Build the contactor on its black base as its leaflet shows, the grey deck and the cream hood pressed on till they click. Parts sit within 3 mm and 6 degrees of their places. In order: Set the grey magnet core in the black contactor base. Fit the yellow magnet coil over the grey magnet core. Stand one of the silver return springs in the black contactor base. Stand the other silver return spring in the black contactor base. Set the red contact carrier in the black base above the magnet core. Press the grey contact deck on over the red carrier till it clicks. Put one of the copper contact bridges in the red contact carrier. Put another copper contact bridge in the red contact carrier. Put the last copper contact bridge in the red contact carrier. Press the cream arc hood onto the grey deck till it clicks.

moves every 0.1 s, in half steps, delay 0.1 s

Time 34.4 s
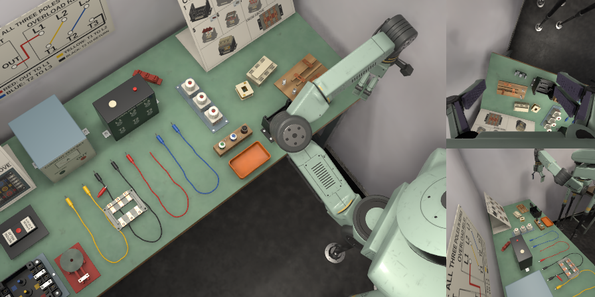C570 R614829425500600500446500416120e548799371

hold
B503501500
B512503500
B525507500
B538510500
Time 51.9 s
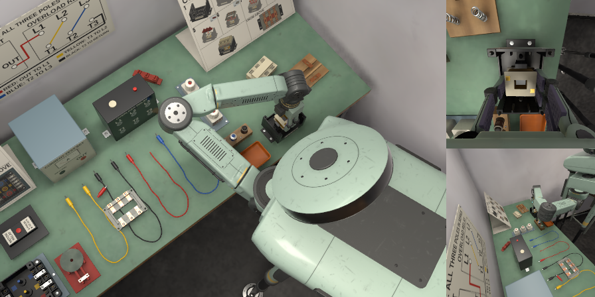C570 R559890419501600500561500421051e472824392

R500512498
hold
hold
hold
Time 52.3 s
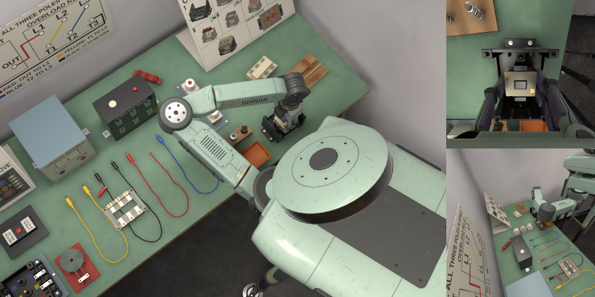C570 R559893419501600500561500421051e472825392

R500500502500500500510
R500500500500500500509
R500500500
hold
hold
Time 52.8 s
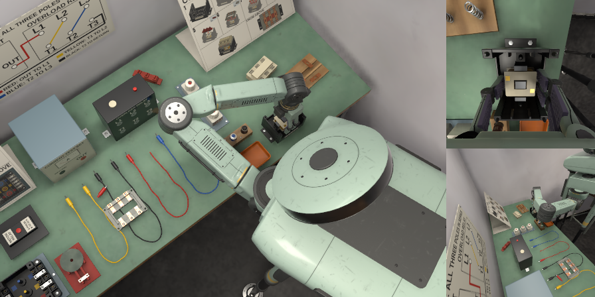C570 R559893419501600500561499421060e472825392

hold
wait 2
R500474500
R502446502
R503420509
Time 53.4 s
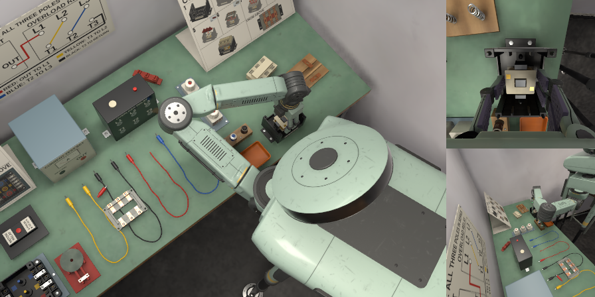C570 R559889419501600500561500421060e472824392

R509414520500500500466
R520428550
R533454581500500502500
R538480598
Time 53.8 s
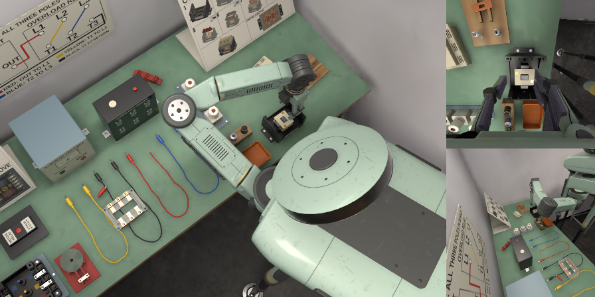C570 R561874426501600500561500421050e475817392

R539496604e561506561
R534516587
R525530567
R516538539
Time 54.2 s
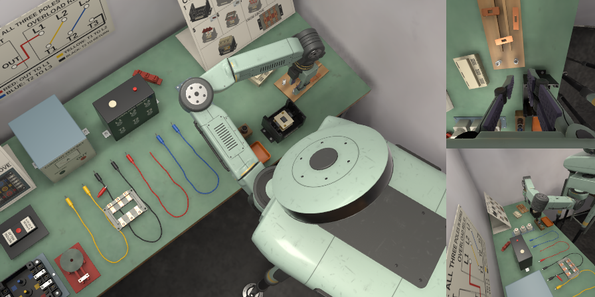C570 R568875445500600499561499421026e486817404

R507540519
R503536507
R500524502
R500512500
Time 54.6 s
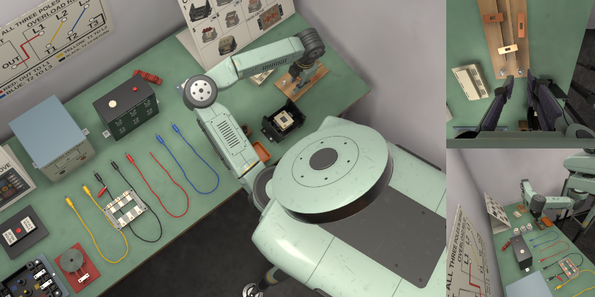C570 R570882449500600500561500421026e489821408

hold
hold
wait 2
R500520500
R500540500
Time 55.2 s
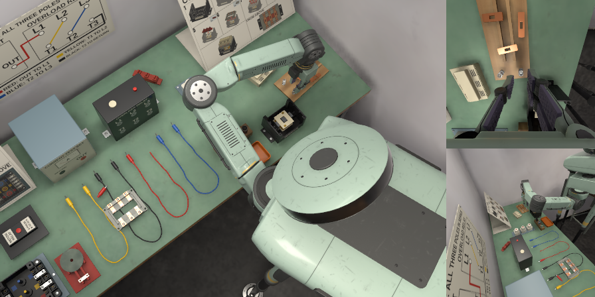C570 R570883449500600500561500421026e489822408

R500544500
R500530500500500500481
R502516500
hold
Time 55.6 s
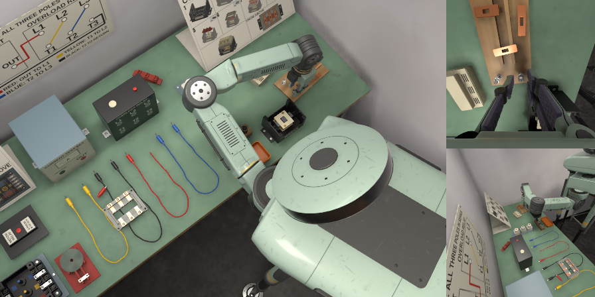C570 R570890449500600500561500421024e489825409

hold
hold
hold
hold
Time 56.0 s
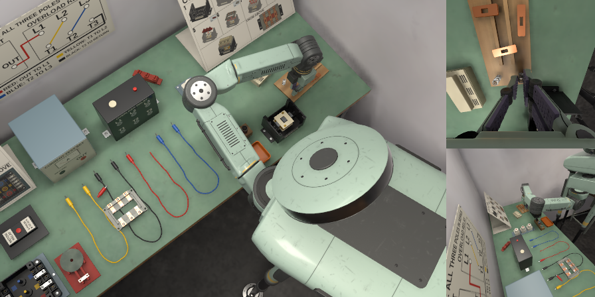C570 R570891449500600500561500421010e489825409

R498500500500500500497
R500500500500500500497
R500500500500500500497
R500500500500500500497
R500488500500500500497
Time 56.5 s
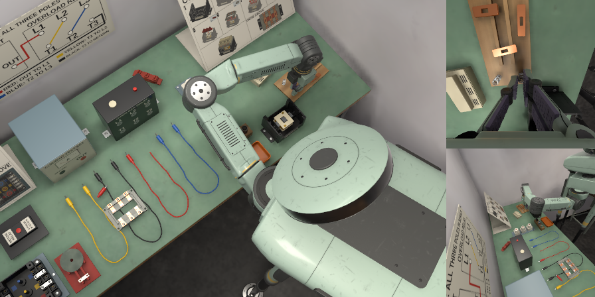C570 R570891449500600500561500421010e489825409

R500464498500500500497
R500438498500500500497
R500418500500500500497
R498412487500500500497
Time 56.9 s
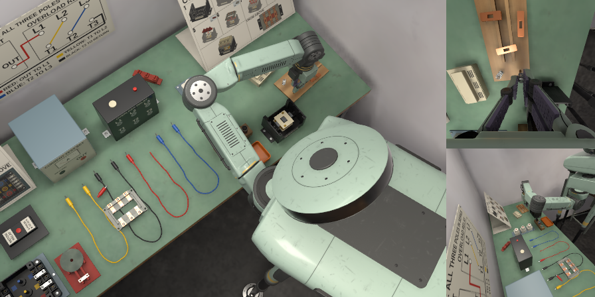C570 R570882449500600500561500421010e489822408

R496420467500500500497
R492440438500500502497
R490470415500500502497
R491500411
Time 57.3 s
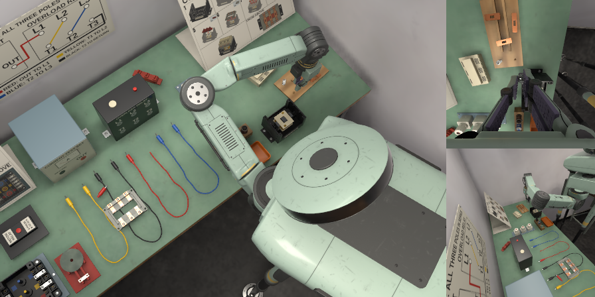C570 R569867440500600501561501421010e487814403

R492522426e471510479
R494534450
R496538475
R500534490
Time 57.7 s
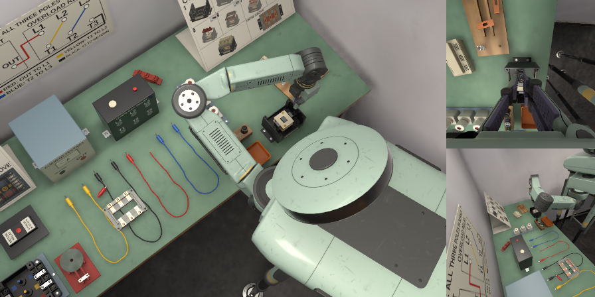C570 R567872427499600501561501421010e482814398

R500524498
R500516500
hold
hold
